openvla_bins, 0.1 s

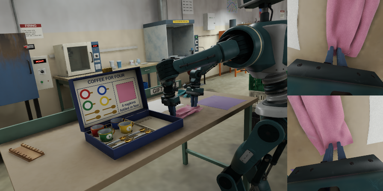R 338 66 1404, -2 99 15, -64 -13 76, 14. L 179 116 1270, 20 92 33, 65 13 -75, 12. Base. Camera 449, -10 -97 -24

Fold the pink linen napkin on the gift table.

128 128 128 128 128 128 16 128 128 128 128 128 128 16 128 128 128
